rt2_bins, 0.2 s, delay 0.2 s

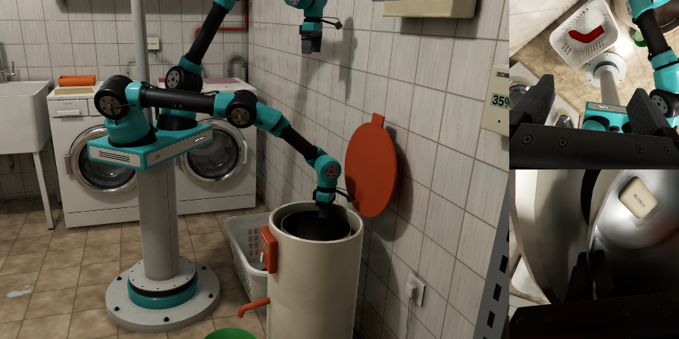R 756 68 581, 0 0 -100, 4 -100 0, 8. L 595 268 1173, 0 0 -100, 0 -100 0, 94. Camera 1199 -1410 1302, -42 84 -34, 89 45 1

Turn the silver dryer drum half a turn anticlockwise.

0 128 129 128 128 127 127 244 128 128 128 128 128 128 0
